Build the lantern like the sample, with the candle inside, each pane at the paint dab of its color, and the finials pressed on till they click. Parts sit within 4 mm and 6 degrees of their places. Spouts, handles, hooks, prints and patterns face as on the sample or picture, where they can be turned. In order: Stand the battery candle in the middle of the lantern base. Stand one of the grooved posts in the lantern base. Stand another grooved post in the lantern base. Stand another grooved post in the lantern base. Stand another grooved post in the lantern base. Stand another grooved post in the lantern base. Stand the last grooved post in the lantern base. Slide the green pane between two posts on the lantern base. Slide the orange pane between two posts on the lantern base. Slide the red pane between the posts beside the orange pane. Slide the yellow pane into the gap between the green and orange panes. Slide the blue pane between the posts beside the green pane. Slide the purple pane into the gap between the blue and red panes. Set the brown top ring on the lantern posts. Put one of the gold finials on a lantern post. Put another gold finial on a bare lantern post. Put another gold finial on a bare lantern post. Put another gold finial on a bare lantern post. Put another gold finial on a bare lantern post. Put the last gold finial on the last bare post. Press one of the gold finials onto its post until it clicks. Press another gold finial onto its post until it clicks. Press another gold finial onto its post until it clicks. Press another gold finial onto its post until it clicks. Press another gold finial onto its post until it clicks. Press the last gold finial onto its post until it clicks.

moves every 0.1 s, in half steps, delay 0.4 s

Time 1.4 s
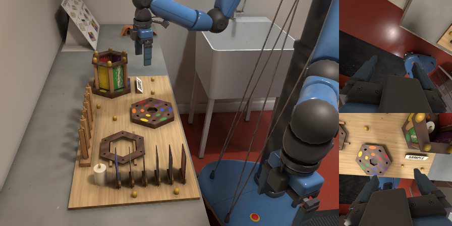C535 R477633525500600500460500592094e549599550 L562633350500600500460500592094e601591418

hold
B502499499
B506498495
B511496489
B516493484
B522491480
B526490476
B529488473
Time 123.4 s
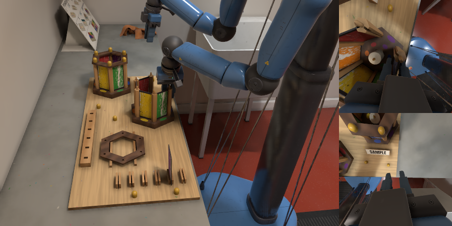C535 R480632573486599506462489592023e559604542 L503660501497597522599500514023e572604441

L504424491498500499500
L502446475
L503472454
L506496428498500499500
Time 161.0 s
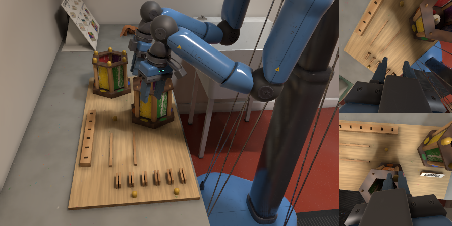C535 R471638505475596489461500592016e561605534 L489632450485599504578509562042e572604433

R503506499
R503510499
R503514499
R504514501
R504512501
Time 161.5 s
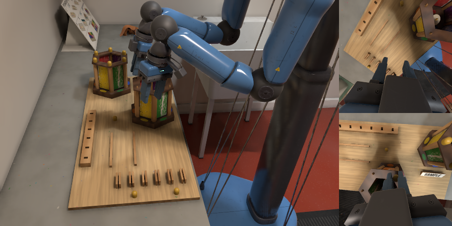C535 R471639505475596489461500592016e561605534 L489632450485599504578509562042e572604433

R502510501
hold
hold
hold
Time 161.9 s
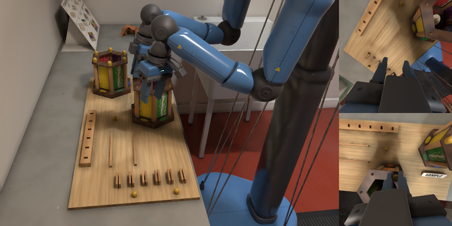C535 R471641505475596489461500592016e562605534 L489632450485599504578509562042e572604433

R503500499500500500513
hold
hold
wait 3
R502492501
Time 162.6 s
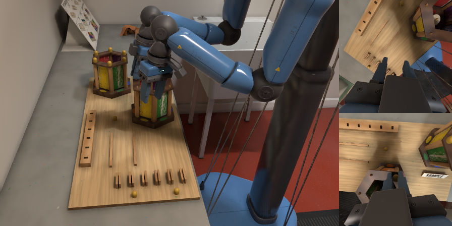C535 R471642505475596489461500592016e562605534 L489632450485599504578509562042e572604433

R503476502
R501466498502496501500
R497466493503490499500
R490478486505474496500
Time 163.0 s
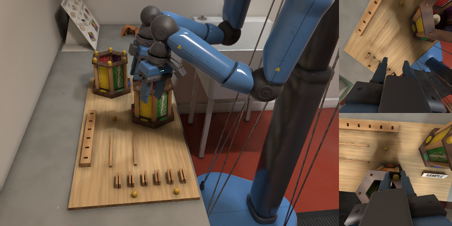C535 R471642505475596489461500592029e562605534 L489632450485599504578509562042e572604433

R478496476510452495500
R469510468510434495500
R465516463512424493500
R461520460512418493500
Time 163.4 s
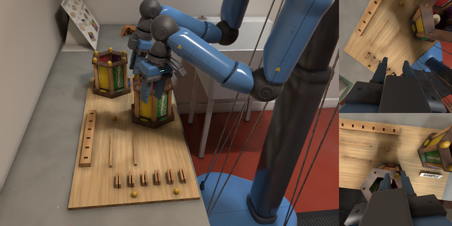C535 R470635503477597489452499588029e558604532 L489632450485599503578510562042e572604433

R461522460506416494500
R464532464503420495500
R467548467501426496500
R475562472501440496500
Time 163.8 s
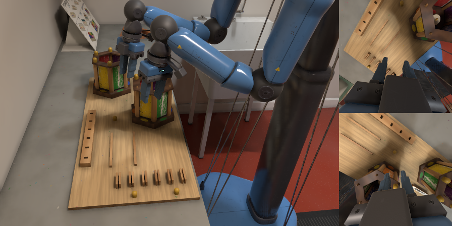C535 R461638495489599488413496549029e544601527 L489632450485599503578509562042e572604433

R483576482501460498500
R494588491499480502500
R501598498499492502500
R503588502
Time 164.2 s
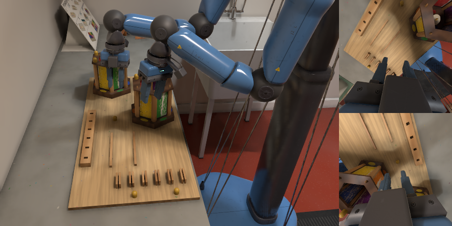C535 R454648488501599487400500496029e531595523 L489632450485599503578510562042e572604433

R505562503
R504534501
R504512501
hold
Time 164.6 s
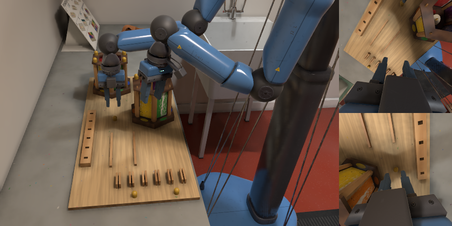C535 R452668486503599487401501485029e527592521 L489632450485599503578509562042e572604433

hold
hold
hold
R503512502
